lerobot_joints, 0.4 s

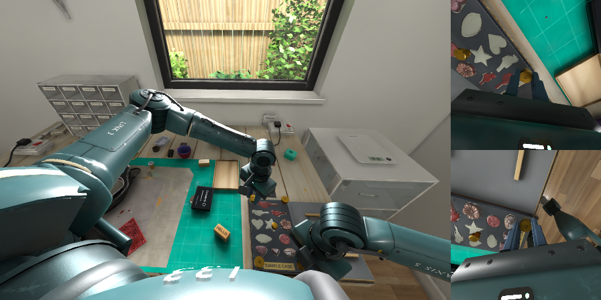R joints 72 32 -97 123 -111 85 128, 313 -78 54, -1 0 -100, -59 -81 0, 23. L joints 89 28 -111 98 86 -70 -133, 440 104 51, -1 2 -100, 41 91 1, 23. Torso joints 457. Base. Head 28 40. Camera 104 39 545, 68 36 -64, 46 -89 0
{"right_j1.pos": 72.3, "right_j2.pos": 32.0, "right_j3.pos": -97.0, "right_j4.pos": 122.6, "right_j5.pos": -111.1, "right_j6.pos": 84.7, "right_j7.pos": 128.5, "right_grip.pos": 21, "left_j1.pos": 88.9, "left_j2.pos": 28.0, "left_j3.pos": -111.2, "left_j4.pos": 98.2, "left_j5.pos": 85.8, "left_j6.pos": -69.7, "left_j7.pos": -133.3, "left_grip.pos": 21, "t1.pos": 457.4, "forward.pos": 0.0, "left.pos": 0.0, "turn_left.pos": 0.0, "pan.pos": 27.6, "tilt.pos": 40.0}

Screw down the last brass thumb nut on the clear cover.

{"right_j1.pos": 71.5, "right_j2.pos": 31.9, "right_j3.pos": -96.5, "right_j4.pos": 122.5, "right_j5.pos": -111.4, "right_j6.pos": 85.5, "right_j7.pos": 132.2, "right_grip.pos": 35, "left_j1.pos": 88.3, "left_j2.pos": 28.3, "left_j3.pos": -110.6, "left_j4.pos": 97.8, "left_j5.pos": 85.8, "left_j6.pos": -70.0, "left_j7.pos": -137.7, "left_grip.pos": 35, "t1.pos": 457.3, "forward.pos": -0.1, "left.pos": 0.0, "turn_left.pos": 0.0, "pan.pos": 27.4, "tilt.pos": 40.0}
